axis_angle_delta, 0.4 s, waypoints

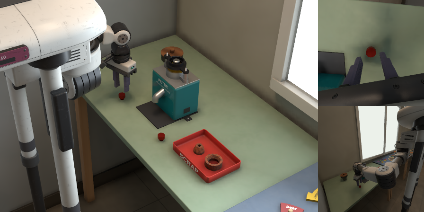R 548 305 60, 0 0 -100, -31 95 0, 38. Base. Camera -245 -1120 1212, 44 66 -61, 83 -55 2

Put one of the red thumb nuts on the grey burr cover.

position: 0.0 -0.1 -3.1; rotation: 0.70 0.06 -0.71 0.3
base: 0.0 0.0 0.0
